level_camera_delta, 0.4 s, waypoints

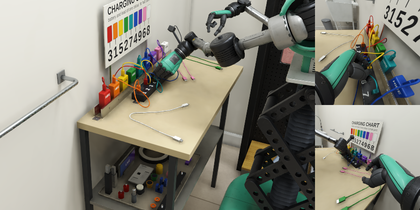R 287 581 1740, -31 78 -54, -90 -42 -10, 12, tips 15 28 124, 15 66 126, 7 43 74, -10 40 66, -21 39 60. L 8 691 1471, -61 75 25, 34 -4 94, 0, tips 16 -38 123, 17 -55 126, 7 -45 63, -10 -43 56, -22 -42 51. Base. Camera 744, 2 50 87, 100 -4 0

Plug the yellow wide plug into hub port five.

R498501501500500500501t500500500i500500500m500500500r500500500l500500500 L501497501500500498500t505461477i509541473m500500501r500500500l500500500 B500500500
